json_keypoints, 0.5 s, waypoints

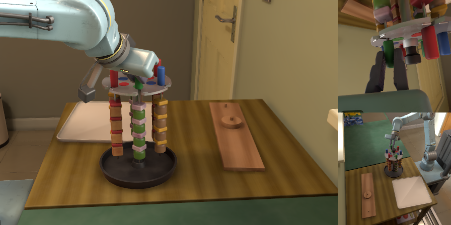R 483 -16 262, 42 56 -71, -80 60 0, 14. Base. Camera 471 -729 510, 11 90 -42, 99 -11 2
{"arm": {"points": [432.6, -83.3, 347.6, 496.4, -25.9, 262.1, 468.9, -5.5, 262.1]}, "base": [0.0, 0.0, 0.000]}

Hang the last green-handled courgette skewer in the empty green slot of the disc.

{"arm": {"points": [432.5, -83.3, 341.6, 502.5, -30.4, 256.1, 462.9, -1.0, 256.1]}, "base": [0.0, 0.1, 0.000]}
